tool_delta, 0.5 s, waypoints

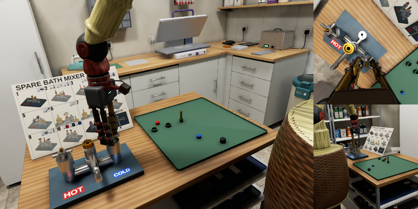R -177 353 546, 0 100 0, 30 0 96, 36. Base. Camera 486, -3 42 91, 100 7 0

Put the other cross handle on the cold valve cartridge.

R500500500500500500516 B500500500
